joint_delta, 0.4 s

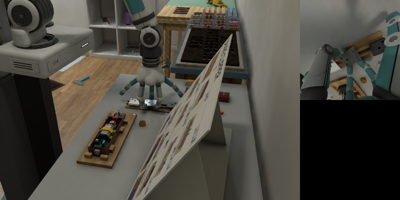R joints -12 28 128 0 23 86, 452 86 822, 0 0 -100, 28 -96 0, 45, tips 0 -31 147, 110 -36 130, 18 25 147, -18 24 147, -112 -37 129. Torso joints 670. Base. Camera 770 -791 1364, -30 81 -50, 94 34 0

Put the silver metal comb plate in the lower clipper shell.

R525447530497524347485t500507498i501500499m499496499r503495499l500500500 B500500500
